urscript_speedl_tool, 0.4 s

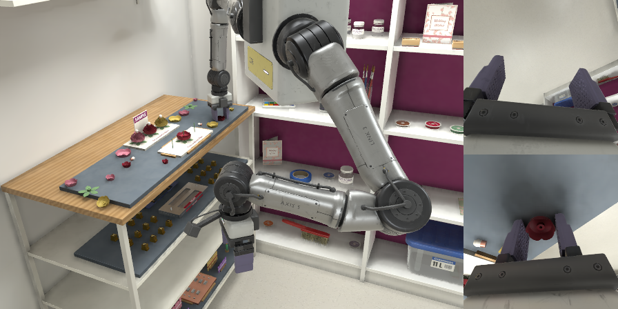R -76 708 1792, 0 100 0, 91 0 42, 41. L -12 630 781, 0 100 0, -27 0 96, 94. Base. Camera 742, -2 45 89, 100 4 0

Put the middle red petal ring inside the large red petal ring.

speedl(in_tool([-0.004, -0.006, -0.077, 0.00, 0.00, 0.00]), a=5) # right
rq_move(146) # right
speedl(in_tool([0.000, 0.000, 0.000, 0.00, 0.00, 0.00]), a=5) # left
rq_move(0) # left
set_base([0.000, 0.000, 0.000])
